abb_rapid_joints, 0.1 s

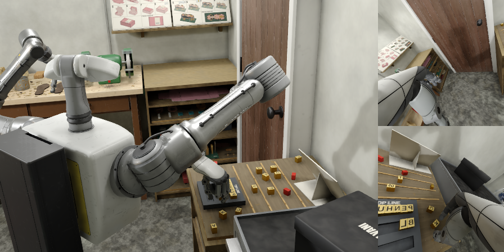R joints 110 45 -113 129 -86 88 3, 385 -194 81, 1 0 -100, 9 -100 0, 15, tips 15 28 134, 16 74 135, 7 46 79, -11 43 71. L joints -16 82 64 124 95 -100 25, 381 558 338, 0 0 -100, -100 0 0, 104, tips 9 10 133, 25 -112 135, 6 -113 135, -11 -113 131. Torso joints 685. Camera -527 -882 823, 70 60 -39, 64 -77 -5
T_ROB_R: MoveAbsJ [110.1,44.6,-113.5,129.5,-85.8,88.1,3.3], vmax, fine, tool0;
T_ROB_R: g_MoveTo 15.3;
T_ROB_R: Set_thumb [14.9,28.5,134.2];
T_ROB_R: Set_index [16.5,73.7,135.5];
T_ROB_R: Set_middle [7.1,46.3,78.9];
T_ROB_R: Set_ring [-10.8,43.1,71.0];
T_ROB_L: MoveAbsJ [-16.0,82.3,63.8,124.2,95.5,-100.4,25.2], vmax, fine, tool0;
T_ROB_L: g_MoveTo 103.7;
T_ROB_L: Set_thumb [8.8,9.9,133.1];
T_ROB_L: Set_index [24.9,-112.5,134.8];
T_ROB_L: Set_middle [6.5,-112.6,135.3];
T_ROB_L: Set_ring [-11.4,-113.3,131.3];
Set_torso [685.3];

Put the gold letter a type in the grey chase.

T_ROB_R: MoveAbsJ [107.8,48.2,-114.8,130.3,-76.9,86.2,17.5], vmax, fine, tool0;
T_ROB_R: g_MoveTo 14.9;
T_ROB_R: Set_thumb [14.7,28.2,134.2];
T_ROB_R: Set_index [15.9,73.3,135.4];
T_ROB_R: Set_middle [7.0,47.2,79.7];
T_ROB_R: Set_ring [-10.8,43.1,71.1];
T_ROB_L: MoveAbsJ [-16.0,82.3,63.9,124.2,95.5,-100.5,25.2], vmax, fine, tool0;
